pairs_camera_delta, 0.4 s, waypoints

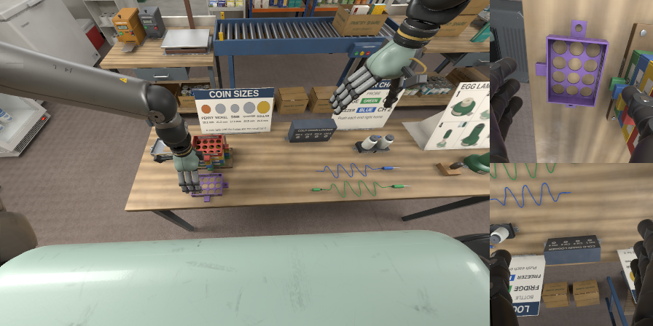R 323 -164 447, 0 52 85, -100 3 -2, 126, tips 0 -75 145, 23 74 147, 0 74 147, -23 74 147. L -186 43 611, 0 56 83, -5 -83 56, 108, tips 0 64 145, 23 -62 147, 0 -62 147, -23 -62 147. Base. Camera 1442, 0 -52 -86

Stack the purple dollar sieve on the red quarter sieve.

R: position x=+0 y=+0 z=+0 rotation rx=+0.0 ry=+0.0 rz=+0.0 index index_x=+0 index_y=+0 index_z=+0 middle middle_x=+0 middle_y=+0 middle_z=+0 ring ring_x=+0 ring_y=+0 ring_z=+0 | L: position x=+0 y=+46 z=+76 rotation rx=+0.2 ry=+0.1 rz=+0.5 grip=+1 thumb thumb_x=+0 thumb_y=+0 thumb_z=+0 index index_x=+0 index_y=+0 index_z=+0 middle middle_x=+0 middle_y=+0 middle_z=+0 ring ring_x=+0 ring_y=+0 ring_z=+0 | base forward=+0 left=+0 turn_left=+0.0
